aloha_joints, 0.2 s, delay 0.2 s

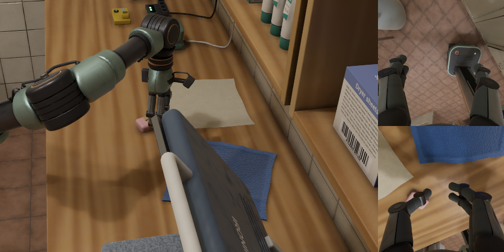R joints 2 122 92 -62 95 -17, 394 -540 88, -7 -7 -100, -94 -32 9, 33, tips 0 -27 145, 12 23 145, -12 23 145. L joints 14 125 138 -55 76 -51, 313 326 19, 0 0 -100, 0 -100 0, 126, tips 0 75 145, 12 -74 147, -12 -74 147. Torso joints 481. Camera -523 -1192 917, 68 42 -60, 55 -84 3
[0.241, 2.178, 2.402, -0.967, 1.320, -0.894, 1.00, 0.000, 0.075, 0.145, 0.012, -0.074, 0.147, -0.012, -0.074, 0.147, 0.035, 2.130, 1.609, -1.076, 1.659, -0.298, 0.26, 0.000, -0.027, 0.145, 0.012, 0.023, 0.145, -0.012, 0.023, 0.145, 0.481]

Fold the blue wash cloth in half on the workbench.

[0.241, 2.178, 2.402, -0.967, 1.320, -0.895, 1.00, 0.000, 0.075, 0.145, 0.012, -0.074, 0.147, -0.012, -0.074, 0.147, -0.221, 2.200, 1.283, -0.929, 1.533, -1.197, 0.30, 0.000, -0.028, 0.146, 0.012, 0.027, 0.146, -0.012, 0.027, 0.146, 0.481]
